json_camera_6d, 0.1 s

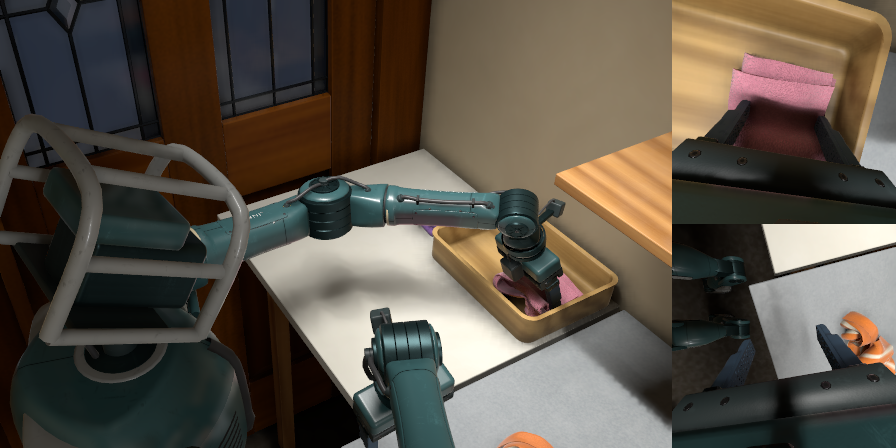R 83 256 933, 5 60 80, 87 -42 26, 80. L 349 110 1292, 33 61 72, 49 54 -68, 84. Base. Camera 1731, 0 -79 -61
{"right": {"position": [0.083, 0.256, 0.933], "rotation": [-0.486, -0.687, 0.540, 0.873, -0.416, 0.255], "gripper": 0.080}, "left": {"position": [0.349, 0.110, 1.292], "rotation": [0.808, -0.577, 0.118, 0.487, 0.543, -0.684], "gripper": 0.084}, "base": [0.000, 0.000, 0.000]}

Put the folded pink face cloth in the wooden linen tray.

{"right": {"position": [0.083, 0.256, 0.933], "rotation": [-0.486, -0.687, 0.540, 0.872, -0.416, 0.256], "gripper": 0.080}, "left": {"position": [0.349, 0.113, 1.295], "rotation": [0.809, -0.575, 0.120, 0.487, 0.543, -0.684], "gripper": 0.087}, "base": [0.000, 0.000, 0.000]}
